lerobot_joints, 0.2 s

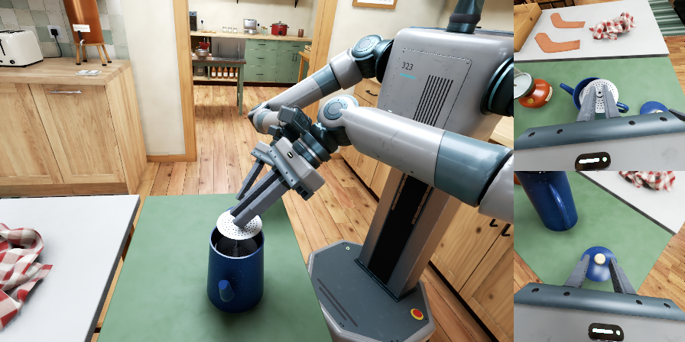R joints 45 34 -63 129 -158 90 59, 592 -95 60, 64 18 -74, 26 -97 0, 48. L joints 86 33 -90 116 -138 76 77, 702 78 181, 69 -14 -71, -21 -98 0, 16. Torso joints 690. Camera 884 440 529, -43 -74 -52, -88 47 6
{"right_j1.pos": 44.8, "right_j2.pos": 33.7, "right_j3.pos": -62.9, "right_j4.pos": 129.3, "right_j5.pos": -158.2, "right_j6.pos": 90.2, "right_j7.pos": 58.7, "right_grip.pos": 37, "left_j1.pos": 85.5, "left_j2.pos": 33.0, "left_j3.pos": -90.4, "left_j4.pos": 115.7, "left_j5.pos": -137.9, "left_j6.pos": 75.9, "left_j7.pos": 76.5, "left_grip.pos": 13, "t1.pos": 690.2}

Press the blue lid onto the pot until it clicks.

{"right_j1.pos": 44.5, "right_j2.pos": 33.1, "right_j3.pos": -63.2, "right_j4.pos": 126.0, "right_j5.pos": -158.9, "right_j6.pos": 87.3, "right_j7.pos": 57.8, "right_grip.pos": 37, "left_j1.pos": 86.5, "left_j2.pos": 35.2, "left_j3.pos": -91.5, "left_j4.pos": 113.9, "left_j5.pos": -136.9, "left_j6.pos": 72.5, "left_j7.pos": 74.4, "left_grip.pos": 0, "t1.pos": 685.4}
